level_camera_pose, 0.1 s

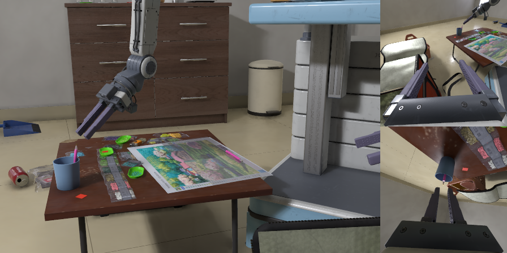R -270 278 1013, -56 62 -55, 77 16 -61, 20. L 312 229 698, -93 33 14, 14 -1 99, 80. Camera 411, 0 25 97, 100 1 0
R433569503444562445577516439020 L578557424407533514514499599080

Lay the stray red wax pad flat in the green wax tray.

R433569503443559442582531452020
